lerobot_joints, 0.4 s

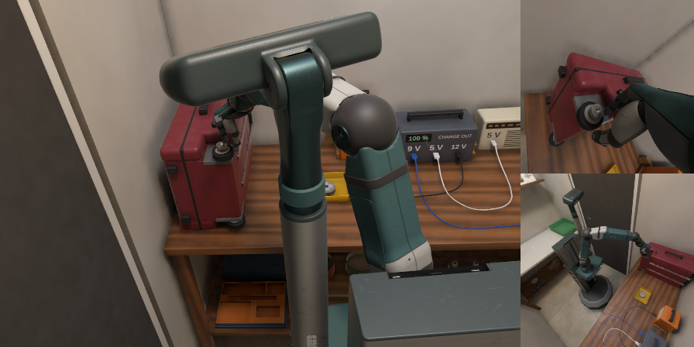R joints -31 13 92 38 0, 549 313 1003, 0 0 -100, 86 52 0, 22, tips 15 21 124, 15 73 125, 6 44 74. Torso joints 462. Base. Camera -428 194 1643, 79 4 -61, -2 -99 -10
{"j1.pos": -31.2, "j2.pos": 13.4, "j3.pos": 91.6, "j4.pos": 37.8, "j5.pos": 0.0, "grip.pos": 23, "thumb_x.pos": 15.5, "thumb_y.pos": 21.3, "thumb_z.pos": 124.5, "index_x.pos": 15.1, "index_y.pos": 72.8, "index_z.pos": 125.1, "middle_x.pos": 6.4, "middle_y.pos": 43.7, "middle_z.pos": 74.2, "t1.pos": 461.5, "forward.pos": 0.0, "left.pos": 0.0, "turn_left.pos": 0.0}

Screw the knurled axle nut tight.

{"j1.pos": -33.1, "j2.pos": 15.2, "j3.pos": 89.2, "j4.pos": 38.6, "j5.pos": 0.3, "grip.pos": 23, "thumb_x.pos": 15.0, "thumb_y.pos": 20.9, "thumb_z.pos": 124.5, "index_x.pos": 14.9, "index_y.pos": 72.0, "index_z.pos": 125.3, "middle_x.pos": 6.4, "middle_y.pos": 43.7, "middle_z.pos": 74.3, "t1.pos": 461.5, "forward.pos": 0.1, "left.pos": 0.0, "turn_left.pos": 0.0}
